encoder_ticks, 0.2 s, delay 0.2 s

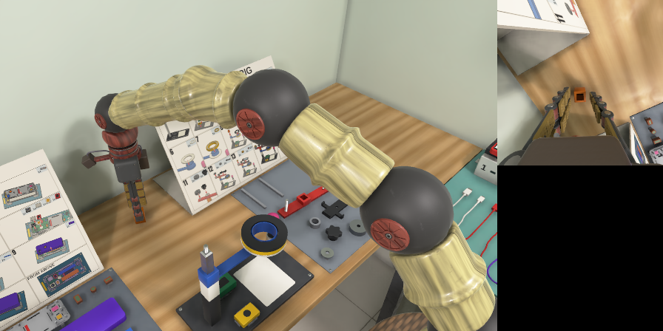R joints -11 40 20 58 0 62 127, 766 151 45, 0 0 -100, -90 43 0, 41. Torso joints 63. Base. Camera 32 440 795, 57 -52 -64, -67 -74 0
1918,2503,2270,2705,2051,2755,3490,41,63,0,0,2048

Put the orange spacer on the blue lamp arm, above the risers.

1918,2509,2276,2708,2051,2740,3490,41,63,0,0,2048
